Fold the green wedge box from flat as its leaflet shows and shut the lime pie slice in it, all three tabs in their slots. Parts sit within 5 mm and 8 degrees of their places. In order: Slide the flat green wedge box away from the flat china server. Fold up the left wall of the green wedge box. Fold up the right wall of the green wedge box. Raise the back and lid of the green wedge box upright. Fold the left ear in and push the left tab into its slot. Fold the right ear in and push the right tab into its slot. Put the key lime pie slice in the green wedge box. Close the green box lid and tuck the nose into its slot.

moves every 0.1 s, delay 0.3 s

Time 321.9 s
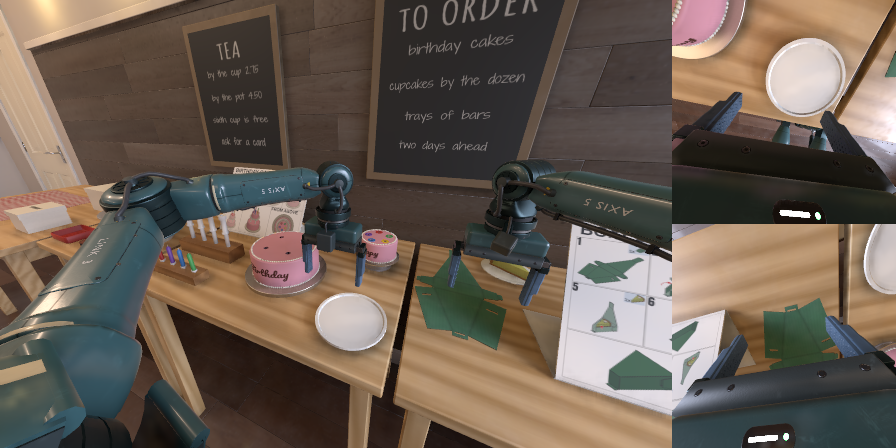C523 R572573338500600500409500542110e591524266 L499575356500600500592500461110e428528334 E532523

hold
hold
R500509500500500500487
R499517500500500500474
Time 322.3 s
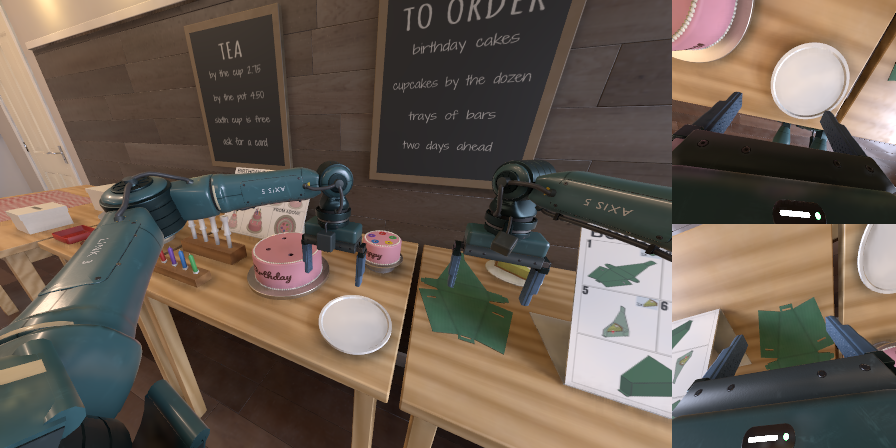C523 R572573338500600500409500542110e591524266 L499575356500600500592500461110e428528334 E532523

R499522500
R500521499500500500475
R500522499
R500522500500500500479
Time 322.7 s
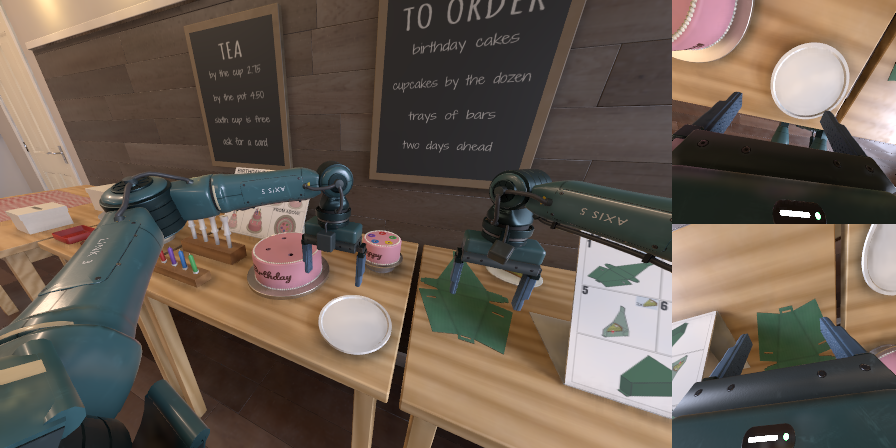C523 R572577338500600500409500542091e592525266 L499575356500600500592500461110e428528334 E532523

R499522500
R499521500500500500482
R499521500
R500520500
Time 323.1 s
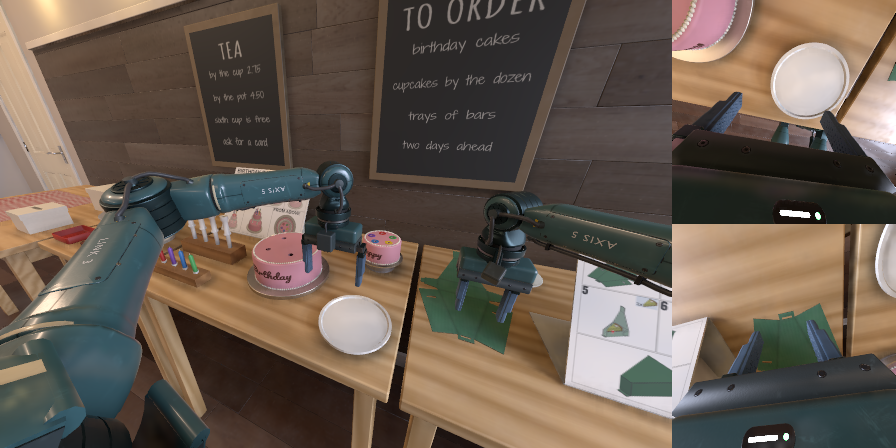C523 R572586338500600500409500542058e593530266 L499575356500600500592500461110e428528334 E532523

R500513500
hold
hold
hold
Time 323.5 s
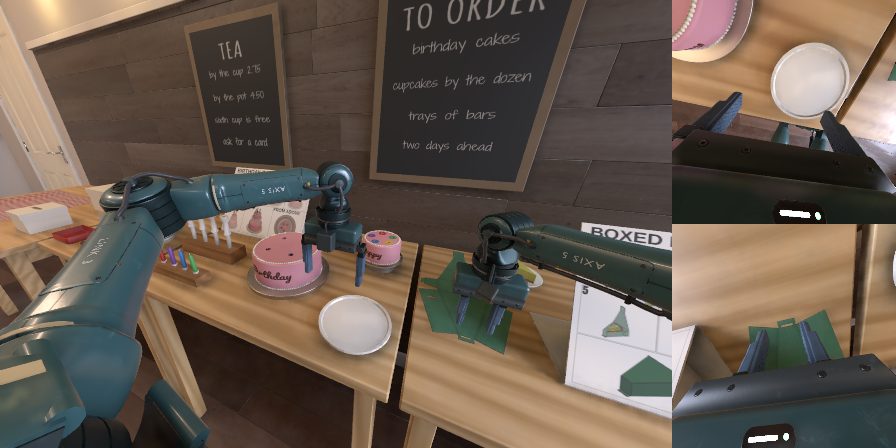C523 R572595338500600500409500542044e594534267 L499575356500600500592500461110e428528334 E532523

hold
R498513500
R497525500500499500500
R498527500
R500520500
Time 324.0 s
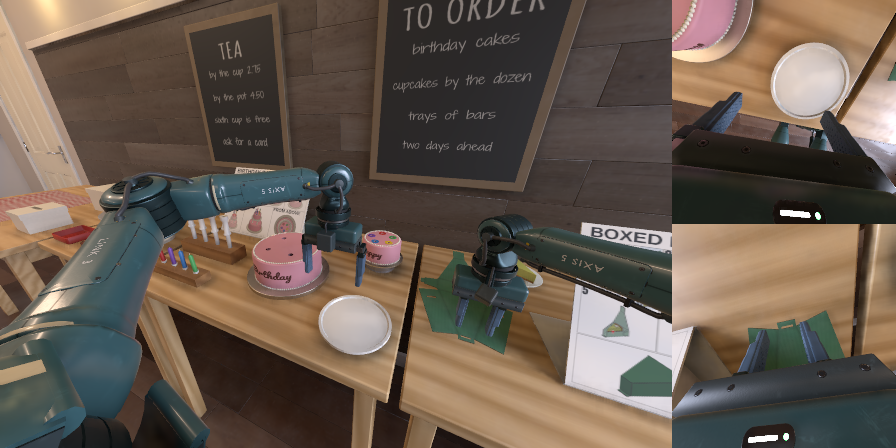C523 R572595338500600500409500542044e594535267 L499575356500600500592500461110e428528334 E532523

R500513500
R500509500500500500486 L501501499500500500486
R500504500 L506504496
L512507492500500500473
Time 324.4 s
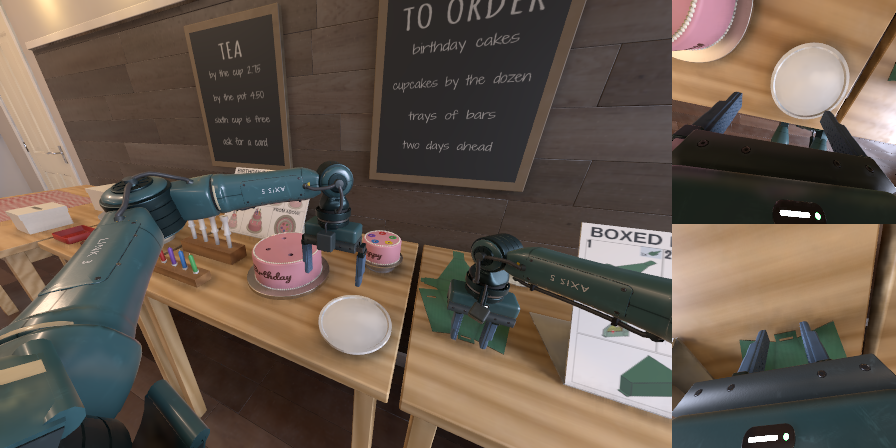C523 R571606338500600500409500542044e594539267 L499575356500600500592500461110e428528334 E532523

R499499500 L516508489
R498497498 L517508489500501500477
R492496489500502500500 L516508489
R485497478500505500500 L516509489500500500481
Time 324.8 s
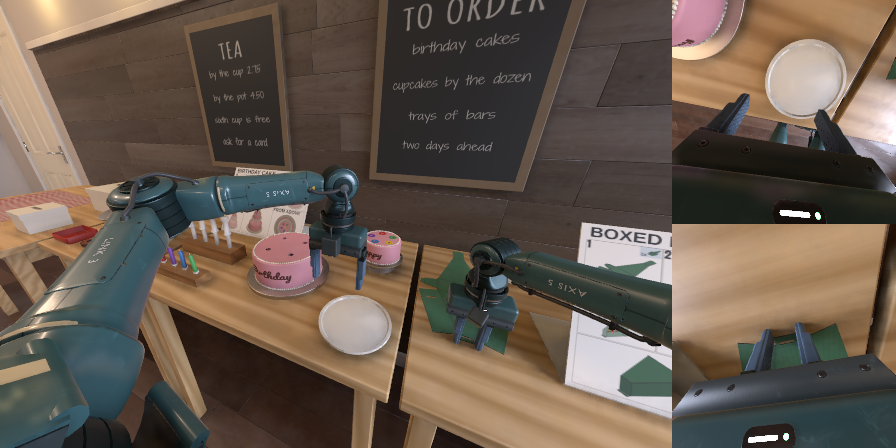C523 R571607338500600500409500542031e594541268 L503577354500600500592500461087e430528334 E532523

R479499470500506500500e514487488 L516509489
R477499466500507500500e513486488 L516508489500501500482
R476499465500507501500e512487488 L516508489
R475500465500507501500 L516508489500501500481
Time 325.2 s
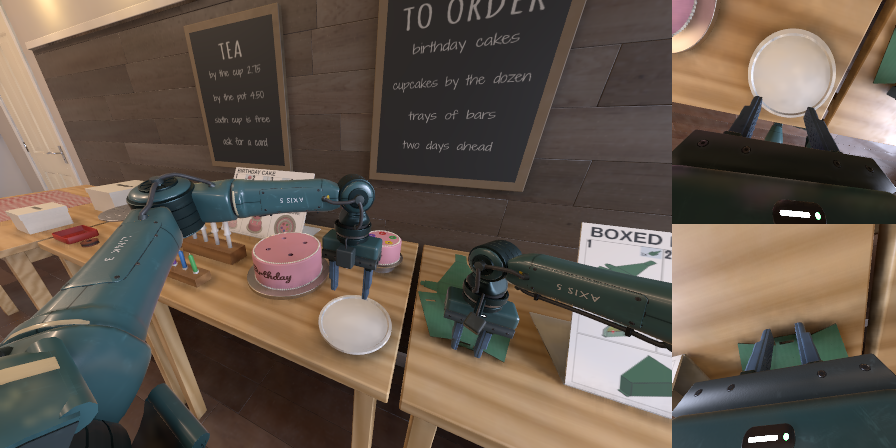C523 R567606332500600500411500546031e597539265 L509581349500600500592500461056e435529336 E532523

R475500465500507500500 L516509489
R475500465499507500500 L516509490500500500481
R475499465499507501500 L516509489
R476500465500507501500 L516508489500500499482e514498501
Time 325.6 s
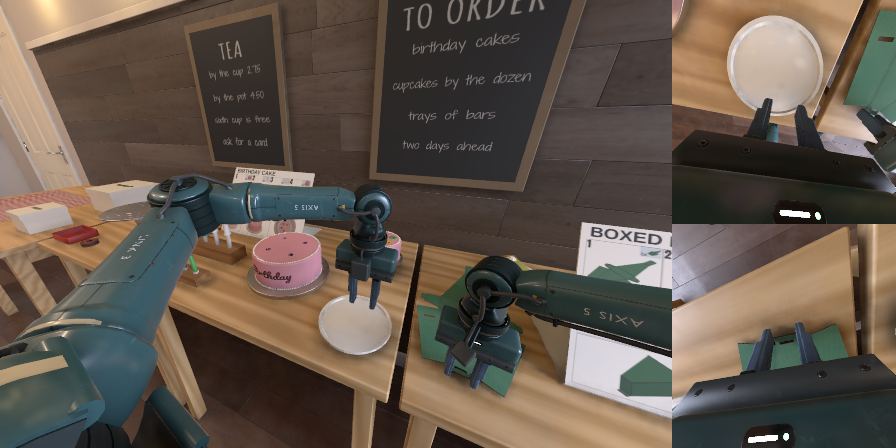C523 R557606317500600500416500554031e602533260 L516584344500600500591500459028e441529338 E532523

R477499468500507500500 L516508489
R481500472499506500500 L515508490501501500500
R488500483 L509505494
L503502498500500500500
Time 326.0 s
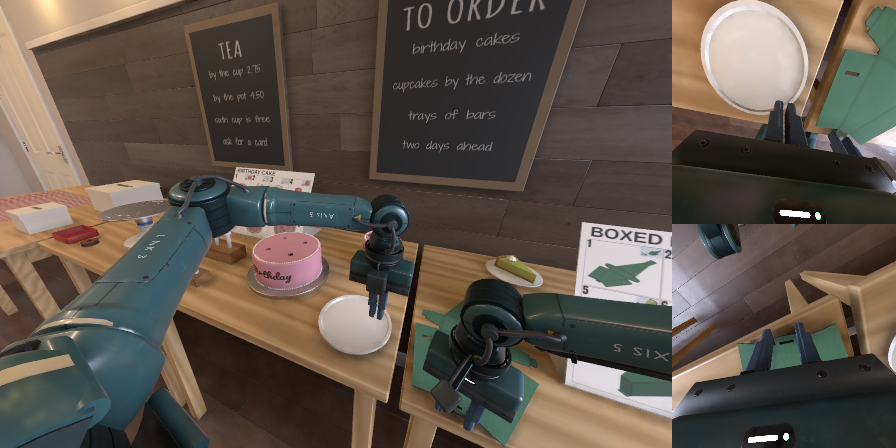C523 R547606303500600501422500563031e604530258 L523588340500600500591500459000e448529338 E532523

L500500500
hold
hold
R502501500
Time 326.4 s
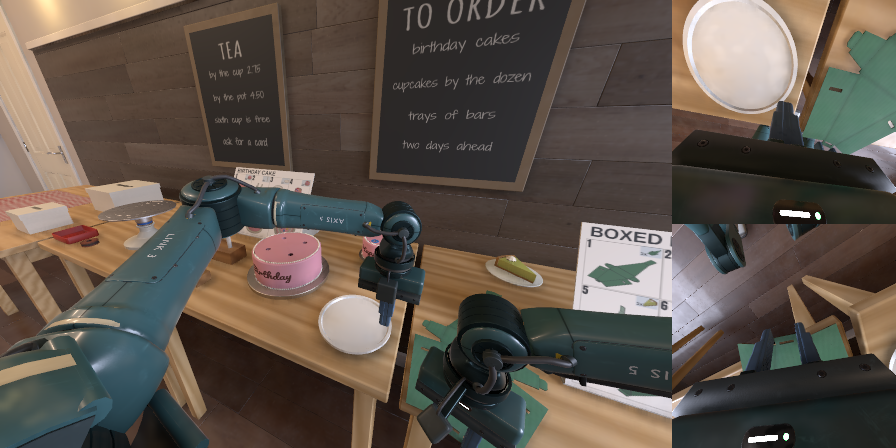C523 R543606297500600500425500566031e603528258 L526589338500600500591500459000e452529339 E532523

R503502500
R502503499
R501503499500500500507
hold
hold
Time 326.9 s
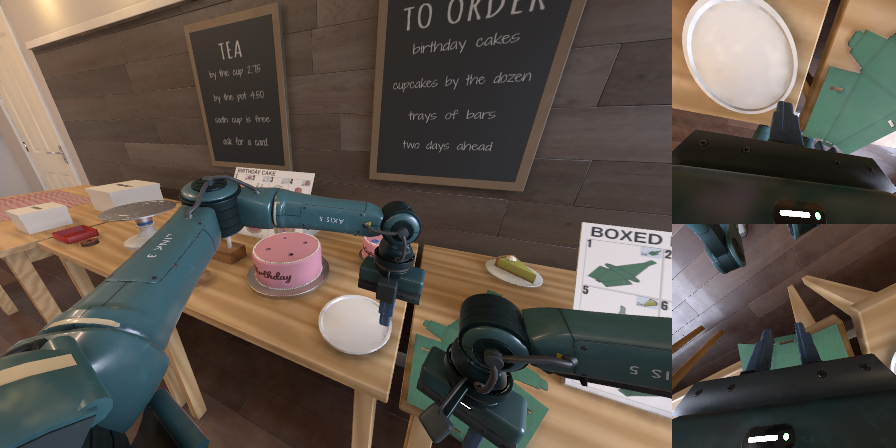C523 R543606297500600500425500566031e603529258 L526589338500600500591500459000e452529339 E532523

hold
R500499500
R500496500
R500492501
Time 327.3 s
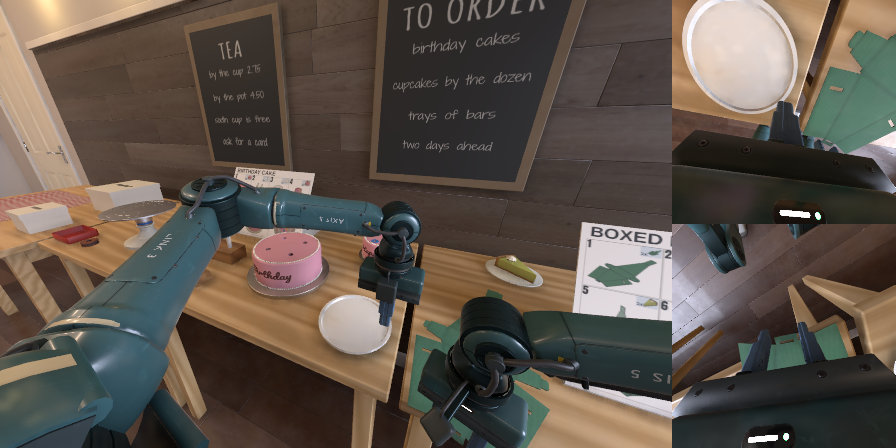C523 R544607296500600500425500566038e604529258 L526589338500600500591500459000e452529339 E532523

R504485504501500501500
R509480508502500502488e507490490
R520483516505500506500e516496482
R528491524508500509479 L501501499
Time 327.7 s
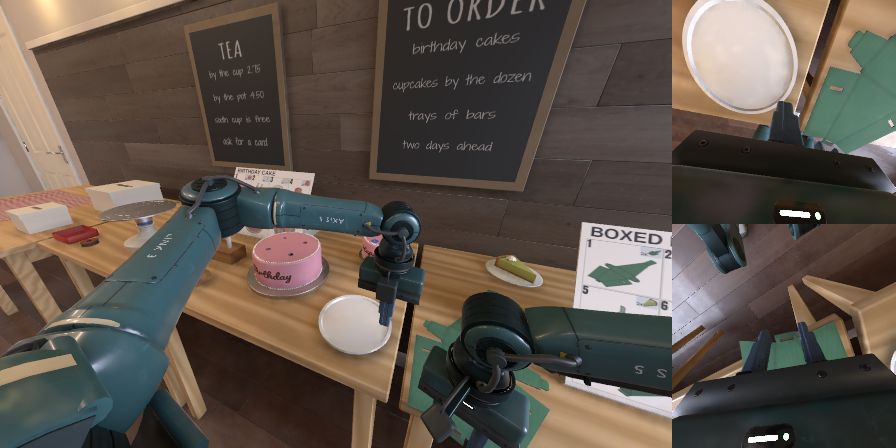C523 R544605297500600499425500566038e604528257 L526589338500600500591500459000e452529339 E532523

R534496528510500511500 L507505496
R534496529511500512489 L512509492500499500500
R534496528511500512500 L515511489
R533497527510500511492 L516512488500499500500
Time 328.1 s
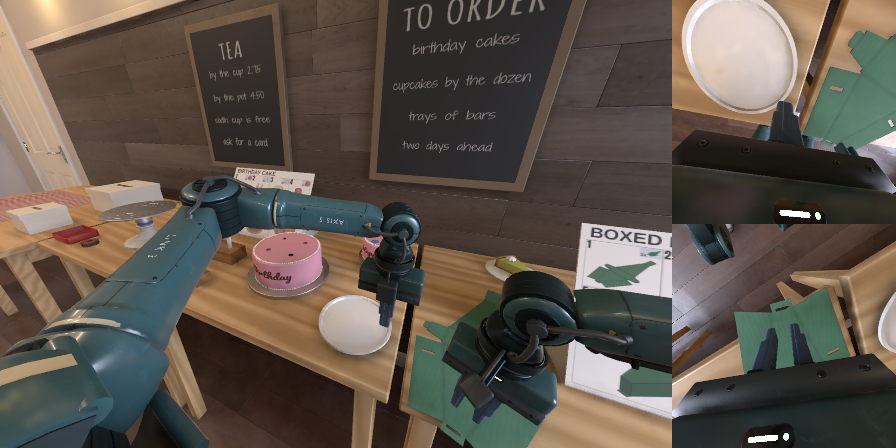C523 R553599304490599508425487565017e610528250 L527590337500600500591500459000e452529339 E532523

R529497524509500510500 L516512489500499500500
R524497520508500508500 L514511490500499500500
R514498511 L509506494
R505499504 L503502497
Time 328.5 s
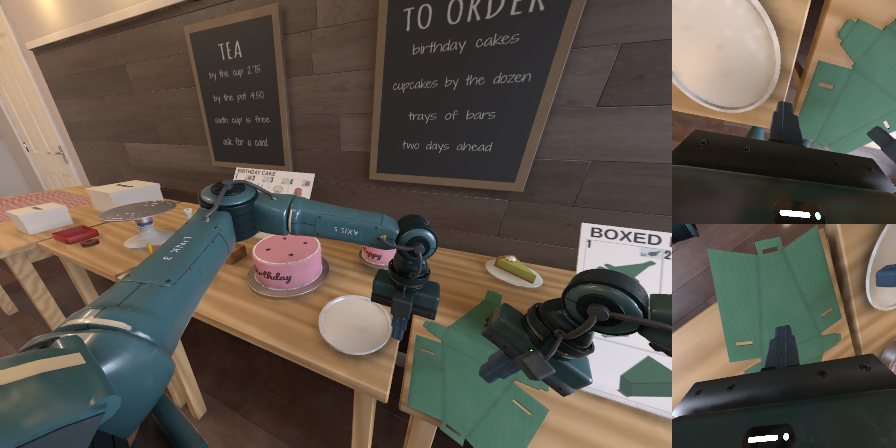C523 R566597316473594522429465561000e619536240 L533595333500600500592500460000e458531339 E532523

hold
R500500500500501500500
hold
hold
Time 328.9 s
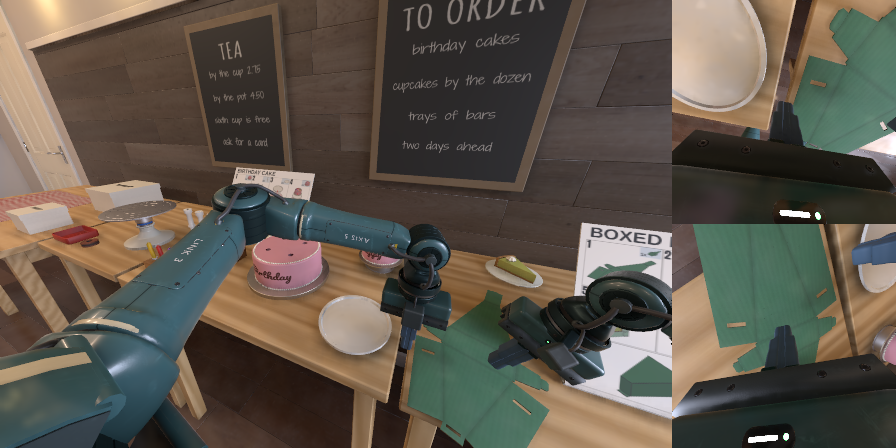C523 R571597320468591527431458559000e621540237 L536597331500600500592500461000e463532339 E532523

hold
R498511500 L501510500
R496521501e499506503 L502520500
R497523501 L502521500
R499516501 L501515499
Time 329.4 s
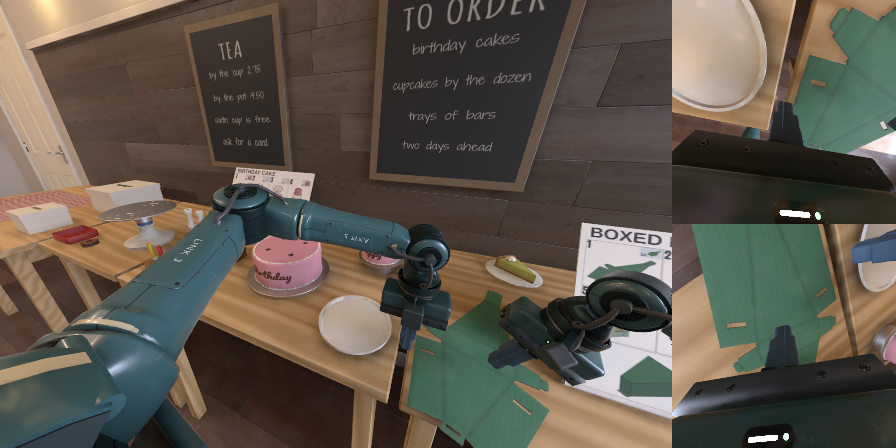C523 R571597320468591528432458560000e621540237 L536597331500600500592500461000e462532339 E532523

R500512500 L501510499
R500510500 L501507500
L500504500
R500504500500499500500 L500502500
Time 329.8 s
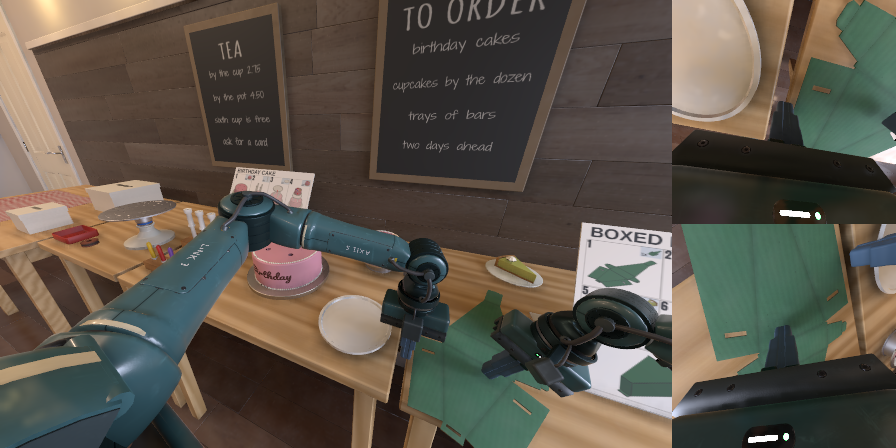C523 R570604320468591528432458560000e621542239 L537604331500600500592500461000e464536339 E532523

hold
hold
hold
L500501500
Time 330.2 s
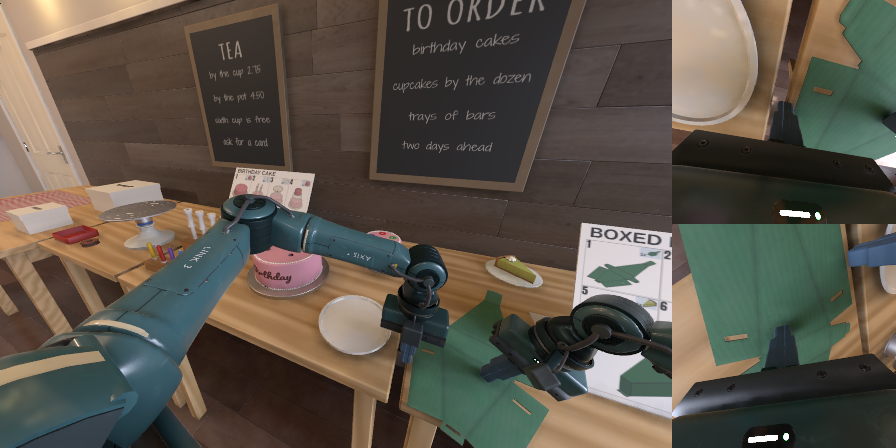C523 R570606321468591528432457559000e621543239 L537606330500600500592500461000e464537340 E532523

L500502500
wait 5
R500505500 L503502501
R500506500 L505502501
R500507500 L507502500
L506502499
L504501499
